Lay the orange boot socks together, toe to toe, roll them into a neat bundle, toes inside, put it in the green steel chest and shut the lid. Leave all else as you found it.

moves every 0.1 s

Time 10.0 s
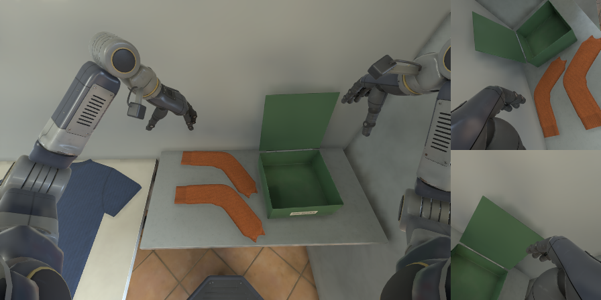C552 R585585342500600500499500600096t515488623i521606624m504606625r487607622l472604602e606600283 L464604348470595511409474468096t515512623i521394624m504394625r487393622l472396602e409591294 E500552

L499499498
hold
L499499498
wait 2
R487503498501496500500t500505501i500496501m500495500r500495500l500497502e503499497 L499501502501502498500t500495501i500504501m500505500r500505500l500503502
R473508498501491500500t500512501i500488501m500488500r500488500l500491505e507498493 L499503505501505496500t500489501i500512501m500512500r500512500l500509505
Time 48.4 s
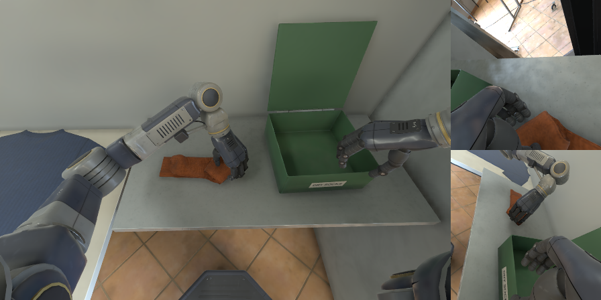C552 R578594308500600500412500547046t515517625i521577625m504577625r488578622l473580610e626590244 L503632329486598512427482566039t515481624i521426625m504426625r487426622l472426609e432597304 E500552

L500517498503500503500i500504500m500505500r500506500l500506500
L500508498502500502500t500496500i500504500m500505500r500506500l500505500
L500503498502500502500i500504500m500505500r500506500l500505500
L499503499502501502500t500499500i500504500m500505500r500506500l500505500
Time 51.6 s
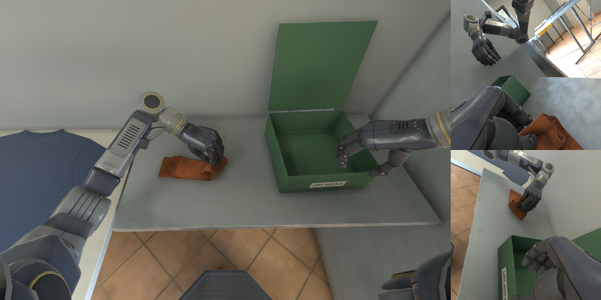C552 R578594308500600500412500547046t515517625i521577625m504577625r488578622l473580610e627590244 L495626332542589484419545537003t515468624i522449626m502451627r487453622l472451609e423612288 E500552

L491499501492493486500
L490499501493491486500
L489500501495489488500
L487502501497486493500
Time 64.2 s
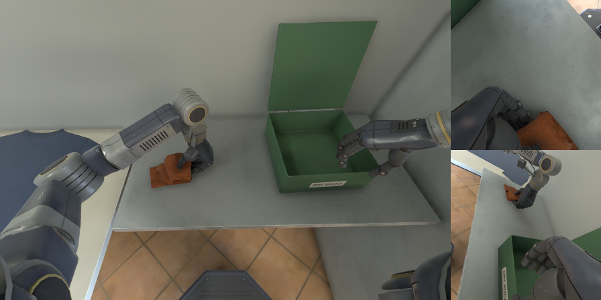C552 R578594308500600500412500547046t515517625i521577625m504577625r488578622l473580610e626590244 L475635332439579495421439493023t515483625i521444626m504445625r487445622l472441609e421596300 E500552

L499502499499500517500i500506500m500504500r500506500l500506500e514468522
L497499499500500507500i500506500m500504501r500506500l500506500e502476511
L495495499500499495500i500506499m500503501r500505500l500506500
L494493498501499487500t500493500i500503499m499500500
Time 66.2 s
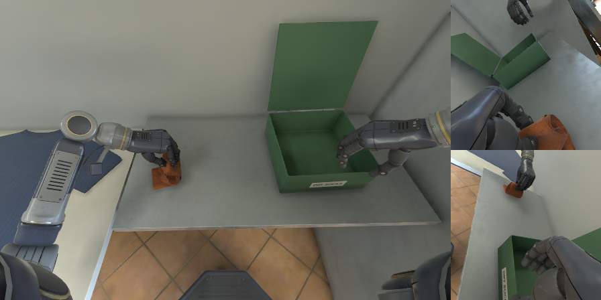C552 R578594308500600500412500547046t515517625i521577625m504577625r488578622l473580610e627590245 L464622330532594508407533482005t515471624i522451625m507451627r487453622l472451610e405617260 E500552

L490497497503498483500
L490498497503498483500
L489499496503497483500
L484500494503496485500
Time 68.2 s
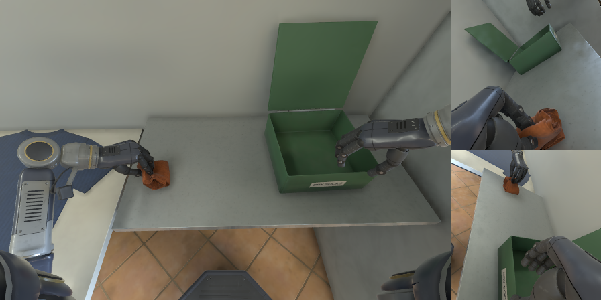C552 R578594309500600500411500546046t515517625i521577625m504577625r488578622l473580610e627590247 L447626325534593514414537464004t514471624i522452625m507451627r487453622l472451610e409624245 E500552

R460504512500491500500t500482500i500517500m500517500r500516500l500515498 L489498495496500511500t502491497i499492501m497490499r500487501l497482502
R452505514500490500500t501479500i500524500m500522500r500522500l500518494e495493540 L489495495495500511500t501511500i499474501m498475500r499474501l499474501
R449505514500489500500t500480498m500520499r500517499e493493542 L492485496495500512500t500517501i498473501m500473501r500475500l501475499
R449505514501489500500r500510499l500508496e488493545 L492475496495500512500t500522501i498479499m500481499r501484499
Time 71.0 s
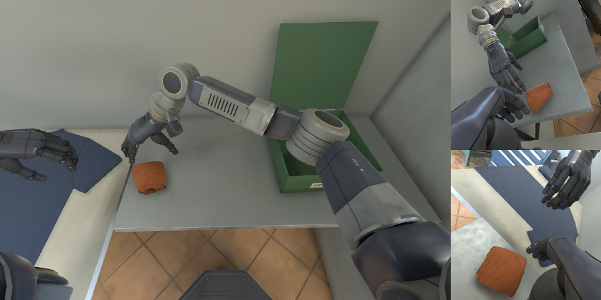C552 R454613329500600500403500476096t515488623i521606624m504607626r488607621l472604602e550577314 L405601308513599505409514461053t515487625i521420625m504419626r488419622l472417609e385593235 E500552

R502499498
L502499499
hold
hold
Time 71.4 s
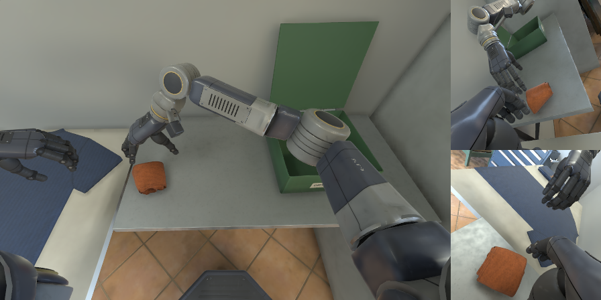C552 R454613329500600500403500476096t515488623i521606624m504607626r488607621l472604602e551577314 L405602308513599505409514461053t515487625i521420625m504419626r488419622l472417609e385593235 E500552

hold
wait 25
R500500498500499500500
R491506494500496500500
R481514490500493500500
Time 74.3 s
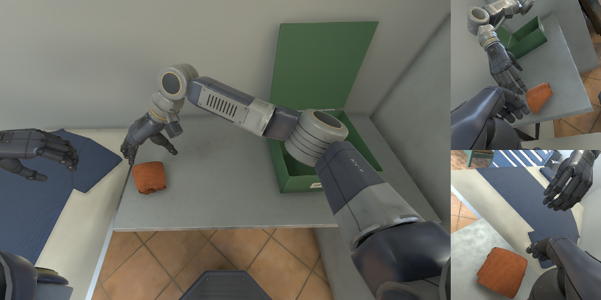C552 R452614328500600500403500474096t515488623i521606624m504607626r488607621l472604602e548577314 L405601308513599505409514461053t515487625i521420625m504419626r488419622l472417609e385593235 E500552

R480521489500492500500
R484526490500494500500
R491528494
R498528498500499501500e496511496
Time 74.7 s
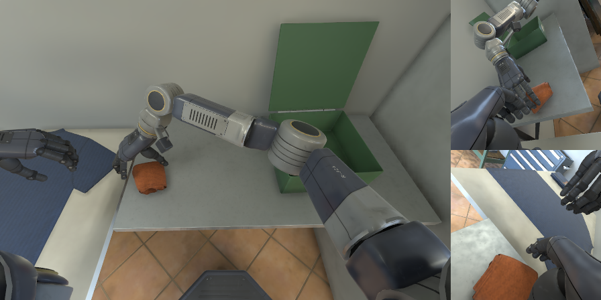C552 R445625325501600500406500466096t515488623i521606624m504607626r488607621l472604602e541582311 L405602308513599505409514461053t515487625i521420625m504419626r488419622l472417609e385593235 E500552

R502527499
R502525499
R501515499501500500500
hold
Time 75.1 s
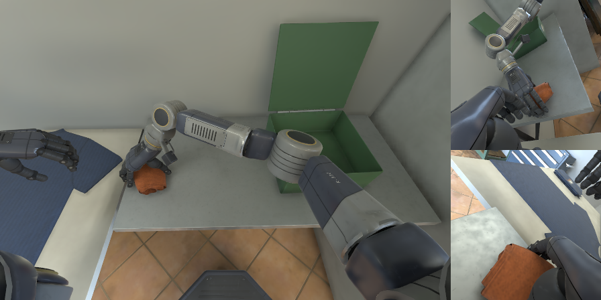C552 R445635325500600500406500465096t515488623i521606624m504607626r488607621l472604602e541587310 L405602308513599505409514461053t515487625i521420625m504419626r488419622l472417609e385593235 E500552

hold
R501499499
hold
Rt500508501i500494501m500496499r500496500l500498501 L501499499
Rt500517501i500484501m500488499r500487500l500491504
Rt500516501i500485501m500488500r500487500l500492504
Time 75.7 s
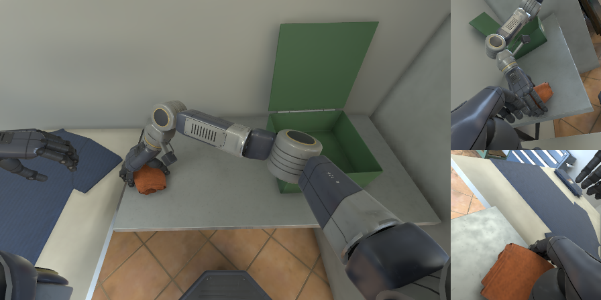C552 R445635325500600500406500465088t515496624i521598625m504601625r488601621l472601604e541587310 L405602308513599505409514461053t515487625i521420625m504419626r488419622l472417609e385593235 E500552

Rt500513500i500488500m500487500r500487500
Rt500513500i500488500m500487500r500487500l501493503
Rt500514500i500489500m500488500r500487500l501486503
Rt500506500i500489500m500488500r500488500l500482502
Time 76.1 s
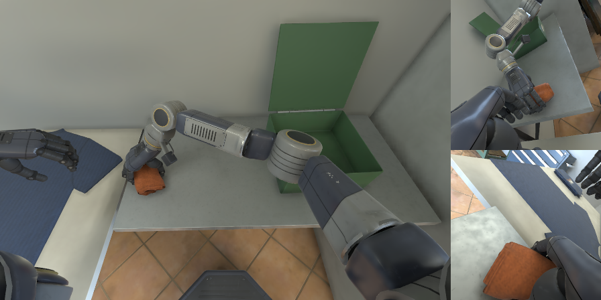C552 R445635325500600500406500465054t515513624i521581626m504584625r488584621l473589609e541587310 L405602308513599505409514461053t515487625i521420625m504419626r488419622l472417609e385593235 E500552

Rt500503500i500495500m500490500r500495500
Rt500502500i500496500m500495500r500495500l500497500
Rm500497500l500499500
Rt500504500
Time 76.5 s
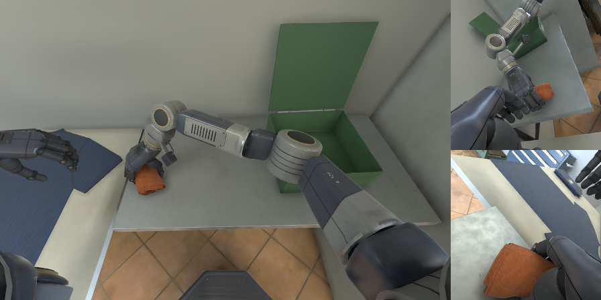C552 R445635325500600500406500465045t515516624i521576626m504576625r488577621l472578609e541587310 L405602308513599505409514461053t515487625i521420625m504419626r488419622l472417609e385593235 E500552

Rt500502500i500498500r500493500l500494500
Rt501507499i500495499m500498500l500494500
Rt501511498i500492498m500496499r500494500l500495500
Ri500494499l500497500
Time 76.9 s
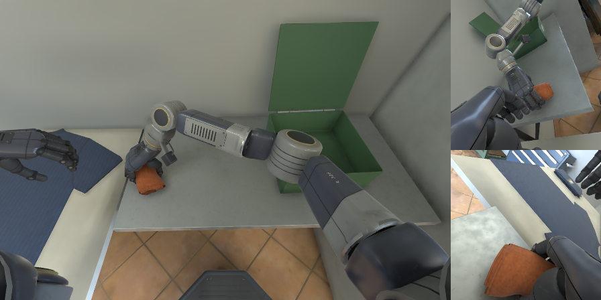C552 R445635325500600500406500465039t515519624i521572625m504574625r488570621l472572609e541587310 L405602308513599505409514461053t515487625i521420625m504419626r488419622l472417609e385593235 E500552

Rt500505500m500497500r500497500l500497500
Rt500500501r500497500l500497500
R501499499r500497500l500497500
Rm500499500r500497500l500497500
R501498499m500499500r500497500
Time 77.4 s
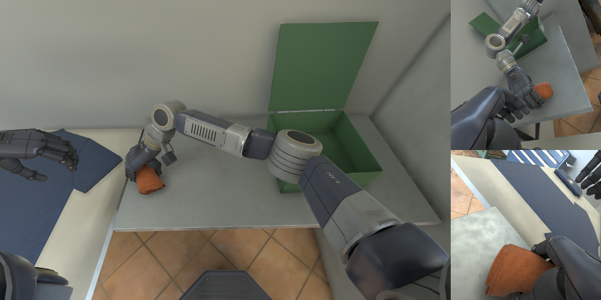C552 R445635325500600500406500465031t515523624i521568625m504570625r488565622l472567609e541587310 L405602308513599505409514461053t515487625i521420625m504419626r488419622l472417609e385593235 E500552

R501496499t499500500i500499501
R502486499
R504476499m500499500l501499500
R505468500i500498500r500498500
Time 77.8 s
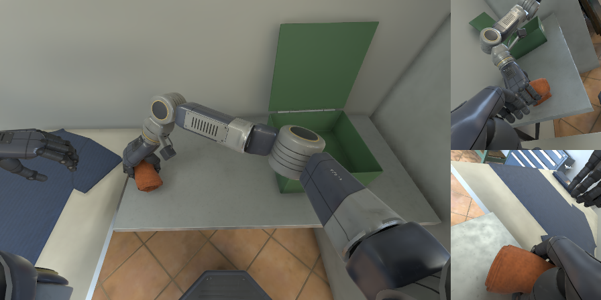C552 R446628325500600500406500465031t515523624i521568626m504569625r488564622l472565609e542585311 L405602308513599505409514461053t515487625i521420625m504419626r488419622l472417609e385593235 E500552

R507465500t500501500l500499500e504483506
R510463500500502500500l500499500e509480507
R516463502500505500500m500499501l500499500
R525464504500508500500
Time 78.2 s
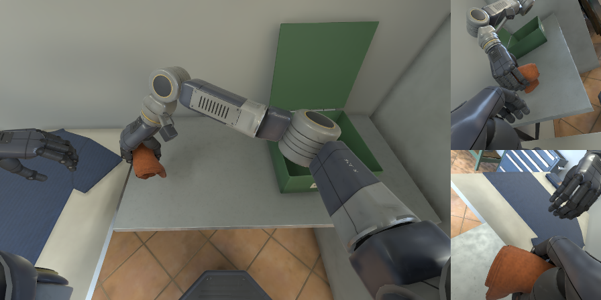C552 R450614326500600501405500469030t515523624i521567626m504569625r488563622l472564609e546577314 L405601308513599505409514461053t515487625i521420625m504419626r488419622l472417609e385593235 E500552

R534466505500511501500i500499500m500499500r500499500l500499500
R539468506500514501500i500498500m500499500l500499500
R542470506500515500500e541487501
R544471507500516500500t500502500m500499500r500499500l500499500
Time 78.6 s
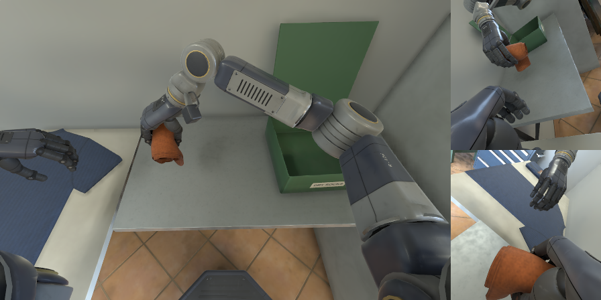C552 R466600329499600501401499488029t515523624i521566626m504567626r488562622l472563609e563572315 L405601308513599505409514461053t515487625i521420625m504419626r488419622l472417609e385593235 E500552

R545474507500516501500
R546478507500517501500m500499500r500498500
R548481508500517500500t501502500i500498500m500499500l500499500e541492489
R549486508500517500500e541493486
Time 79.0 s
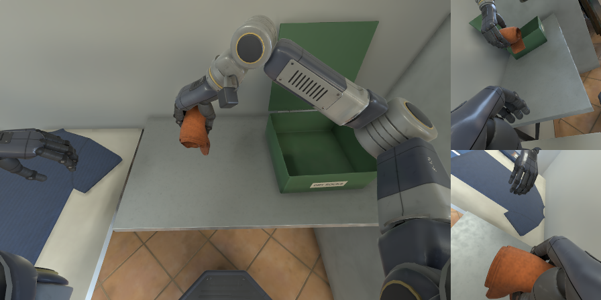C552 R489589333498600502402498517027t515524625i521566626m504566626r488560622l472562609e582569312 L405601308513599505409514461053t515487625i521420625m504419626r488419622l472417609e385593235 E500552

R549490508500518501500m500499500l500499500e539497483
R550495508500518501500t500502500m500499500r500499500l500499500e537503480
R550498508500517500500e535503478
R550500508500517500500t500503500i500498500m500499500r500498500l500499500e535503475
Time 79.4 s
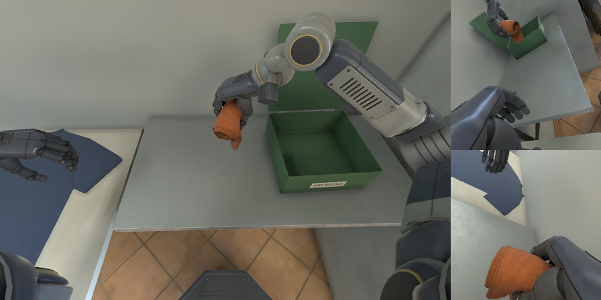C552 R510587338497600503410496543026t515525625i521565626m504566626r488560622l472561609e600570303 L405602308513599505409514461053t515487625i521420625m504419626r488419622l472417609e384593235 E500552

R550500508501518500500m500498500
R550500508500518501500l500499500
R550501508500517501500t500503499i500497499r500498500l500498500
R549501508500517500500m500498499e523504473
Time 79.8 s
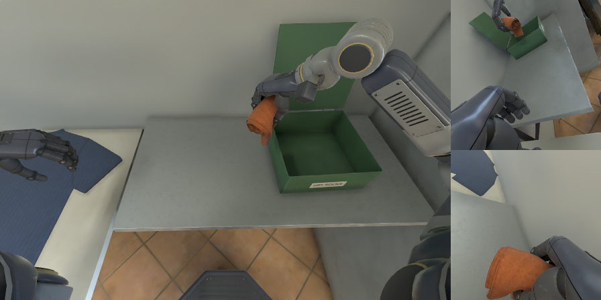C552 R532588342497600504425495566022t514526624i521563626m504564626r488558622l472559609e613573291 L405602308513599505409514461053t515487625i521420625m504419626r488419622l472417609e384593235 E500552

R549501508501518500500e521501472
R550501508501518500500t501502500m500499500e519503472
R550501508500518501500e516504473
R549500508500518501500e513503476
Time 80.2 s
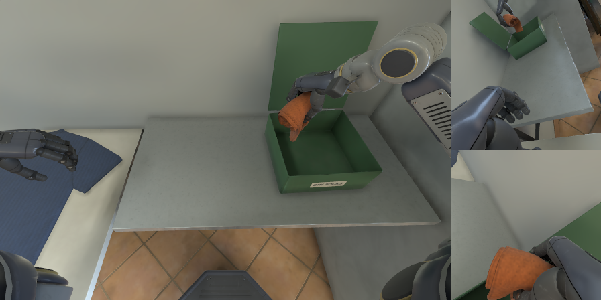C552 R554588346497600505446494584021t514527624i521563625m504563625r488557622l472559609e622575278 L405601308513599505409514461053t515487625i521420625m504419626r488419622l472417609e384593235 E500552

R549500508500517500500e512502476
R545501507500516500500
R538501506501514500500
R523500504501508500500
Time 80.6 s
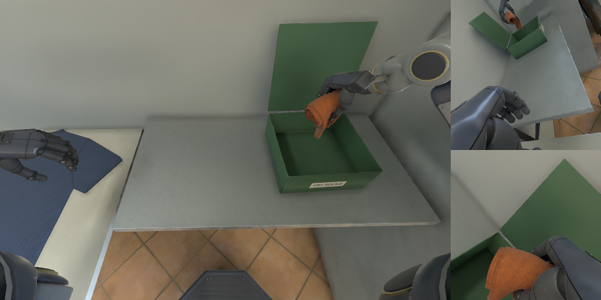C552 R572589350497600507467493594021t515527624i521563625m504563625r488557622l472559609e626576269 L405602308513599505409514461053t515487625i521420625m504419626r488419622l472417609e384593235 E500552

R508499501
hold
hold
hold
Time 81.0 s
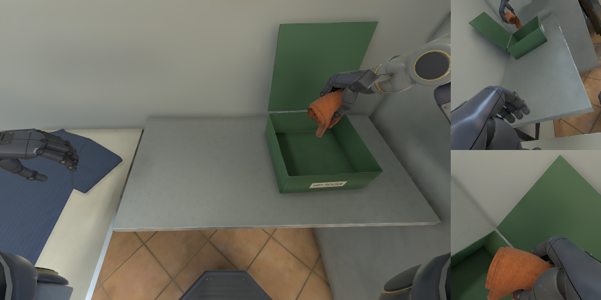C552 R573589350498600507467493594021t515527624i521563625m504563625r488557622l472559609e626576268 L405602308513599505409514461053t515487625i521420625m504419626r488419622l472417609e384593235 E500552

hold
hold
hold
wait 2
R500511499
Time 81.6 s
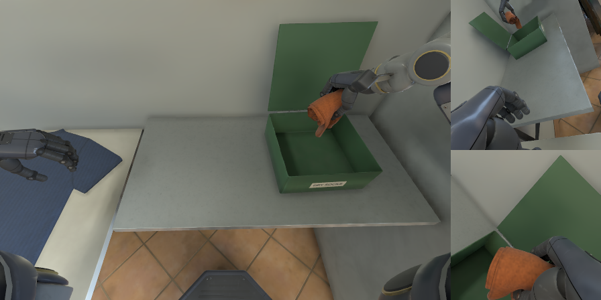C552 R573589350498600507467493594021t515527624i521563625m504563625r488557622l472559609e626576268 L405602308513599505409514461053t515487625i521420625m504419626r488419622l472417609e384593235 E500552

R500524500
R500535501e498519492
R500541501e497522490
R500544501e495525490
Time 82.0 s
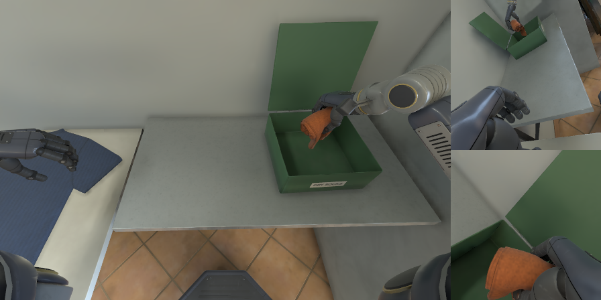C552 R573603351498600507467493594021t515527624i521563625m504563625r488557622l472559609e625585265 L405601308513599505409514461053t515487625i521420625m504419626r488419622l472417609e384593235 E500552

R500544500
R501542498500500500500
R501538496
R503532492e495517485
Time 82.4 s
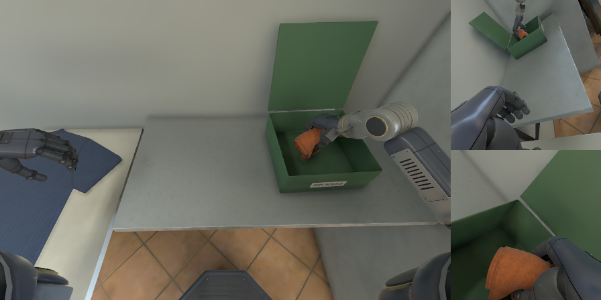C552 R573624350498600506467493594021t515527624i521563625m504563625r488557622l472559609e622596259 L405601308513599505409514461053t515487625i521420625m504419626r488419622l472417609e384593235 E500552

R504526489
R504522488
R504519489
R503511493
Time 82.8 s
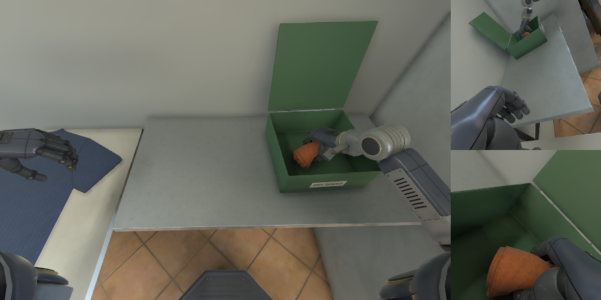C552 R574633346498600507467493594021t515527624i521563625m504563625r488557622l472559609e620602252 L405601308513599505409514461053t515487625i521420625m504419626r488419622l472417609e384593235 E500552

hold
hold
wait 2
R500499499t500495501i500506501m500506501r499508501l499507502
R500497499t500484501i500518501m500518501r499521501l498520502
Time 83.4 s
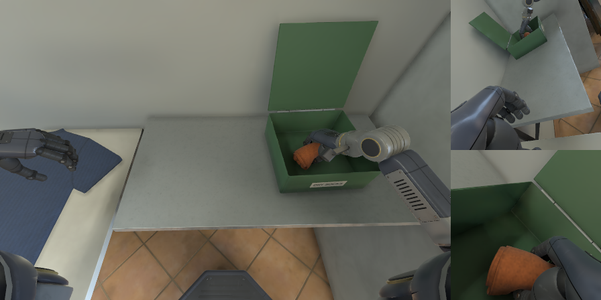C552 R575633346498600507467493594023t515526625i521564626m504564626r488559622l472560610e620602251 L405601308513599505409514461053t515487625i521420625m504419626r488419622l472417609e384593235 E500552

R501495499t500478500i500523500m500523500r500525500l500525500
R501487499t500482499i500520499m500516499r501524499l502523497
R500479499m500511499l501514497
R500475499r500508499l501507498
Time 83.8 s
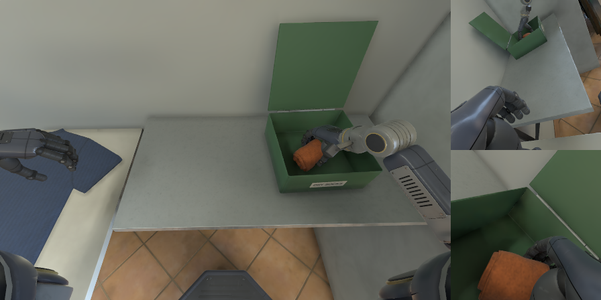C552 R575628346498600507467493594068t515505625i521589626m504587626r488588622l472589609e621600252 L405601308513599505409514461053t515487625i521420625m504419626r488419622l472417609e384593235 E500552

R500473500l500503499e508483508
R501468502502501500500
R502463503504501501500
R503460504505502502500
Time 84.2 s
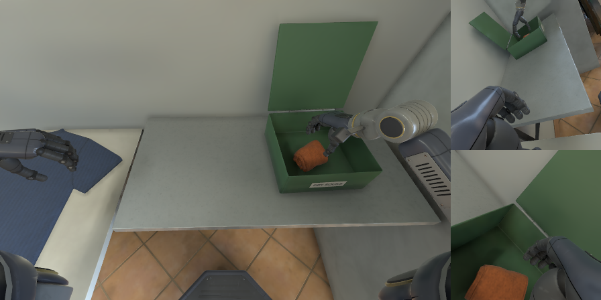C552 R575614347497600510468490594072t515503624i521590625m504590625r488591622l472592608e624594256 L405602308513599505409514461053t515487625i521420625m504419626r488419622l472417609e384593235 E500552

R504458506506503501500e506483508
R503461506507503501500e506483506
R503468504506502501500
R502482502
